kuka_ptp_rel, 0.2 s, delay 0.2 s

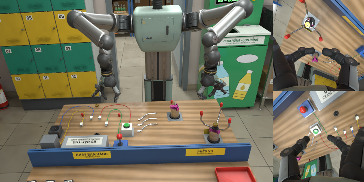R joints 116 41 -122 101 -72 16 -98, 542 -258 301, 0 0 -100, -41 -91 0, 46, tips 0 -33 145, 23 100 132, 0 31 146, -23 103 129. L joints 120 39 -129 102 -67 19 -87, 543 260 303, 0 0 -100, 56 -83 0, 16, tips 0 18 129, 23 -102 130, 0 -16 130, -23 -102 130. Torso joints 903. Base. Camera 1632 9 996, -86 -10 -51, -8 100 -5

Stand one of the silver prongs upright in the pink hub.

R: PTP_REL {A1 0.03, A2 0.02, A3 0.03, A4 0.11, A5 -0.02, A6 -0.03, A7 0.08}
R: GRIP(46.4)
L: PTP_REL {A1 0.04, A2 0.08, A3 0.00, A4 0.10, A5 0.00, A6 -0.03, A7 0.01}
L: GRIP(15.8)
SET_base({forward 12.8, left 9.8, turn_left -6.50})
